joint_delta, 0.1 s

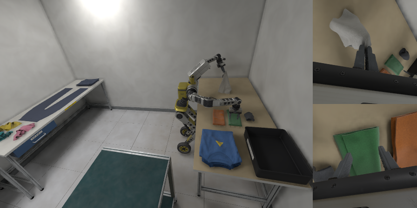R joints 114 55 -120 85 -76 82 -64, 491 -351 873, 0 0 -100, -100 1 0, 62. L joints 138 63 -98 100 -72 97 70, 431 298 1132, 42 -12 -90, 44 -84 32, 5. Torso joints 298. Base. Camera 148 -1687 1913, -29 79 -54, 96 26 -13

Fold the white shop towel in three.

R499500500500500499500500 L522453489462521487575498 B500500500
